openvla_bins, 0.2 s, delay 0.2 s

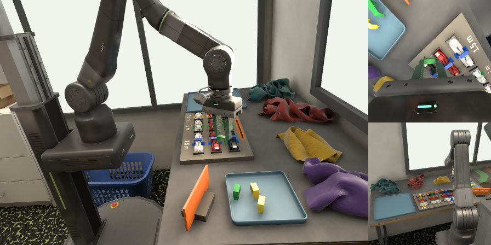R 120 36 729, 12 91 41, -74 -19 64, 28. Base. Camera 433, -11 -90 -41

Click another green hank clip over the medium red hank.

126 113 161 125 104 117 0 128 128 128
